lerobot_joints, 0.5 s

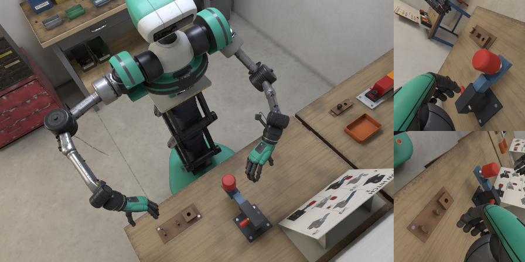R joints 76 87 -86 93 -63 60 77, 440 -438 1060, 38 -18 -91, 0 98 -19, 67, tips 14 6 124, 21 88 125, 4 87 125, -13 88 121, -27 88 110. L joints 47 21 -35 86 64 -77 -62, 550 41 1081, 36 -2 -93, 3 100 -1, 85, tips 15 3 124, 21 -97 126, 4 -97 125, -13 -97 122, -27 -94 107. Torso joints 405. Base. Camera 922 -332 2166, -52 21 -83, 53 84 -13
{"right_j1.pos": 76.2, "right_j2.pos": 87.1, "right_j3.pos": -85.9, "right_j4.pos": 93.5, "right_j5.pos": -63.3, "right_j6.pos": 60.4, "right_j7.pos": 77.2, "right_grip.pos": 70, "right_thumb_x.pos": 14.4, "right_thumb_y.pos": 5.7, "right_thumb_z.pos": 124.0, "right_index_x.pos": 21.0, "right_index_y.pos": 87.7, "right_index_z.pos": 125.1, "right_middle_x.pos": 4.1, "right_middle_y.pos": 87.3, "right_middle_z.pos": 125.3, "right_ring_x.pos": -12.7, "right_ring_y.pos": 87.7, "right_ring_z.pos": 121.4, "right_little_x.pos": -26.8, "right_little_y.pos": 87.8, "right_little_z.pos": 109.6, "left_j1.pos": 46.6, "left_j2.pos": 20.7, "left_j3.pos": -35.3, "left_j4.pos": 86.5, "left_j5.pos": 63.9, "left_j6.pos": -76.9, "left_j7.pos": -62.0, "left_grip.pos": 89, "left_thumb_x.pos": 14.7, "left_thumb_y.pos": 3.5, "left_thumb_z.pos": 124.2, "left_index_x.pos": 21.1, "left_index_y.pos": -96.6, "left_index_z.pos": 125.5, "left_middle_x.pos": 3.6, "left_middle_y.pos": -96.8, "left_middle_z.pos": 125.4, "left_ring_x.pos": -13.0, "left_ring_y.pos": -96.8, "left_ring_z.pos": 121.6, "left_little_x.pos": -27.2, "left_little_y.pos": -93.9, "left_little_z.pos": 107.4, "t1.pos": 404.9, "forward.pos": 0.0, "left.pos": 0.0, "turn_left.pos": 0.0}

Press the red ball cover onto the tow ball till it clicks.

{"done": true}
